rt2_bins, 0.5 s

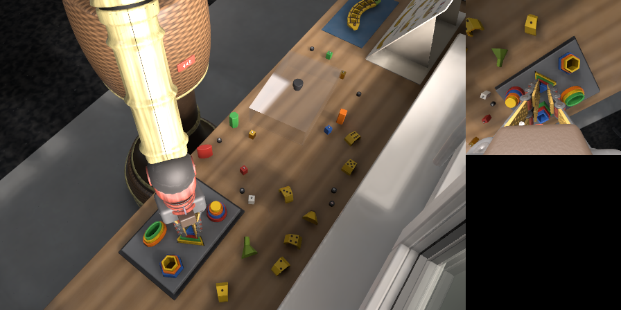R 547 -286 840, 0 -1 -100, -33 -94 1, 17. Base. Camera 859 -409 1684, -39 34 -85, 68 74 -2

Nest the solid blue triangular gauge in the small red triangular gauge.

0 127 128 126 128 128 128 201 128 128 128
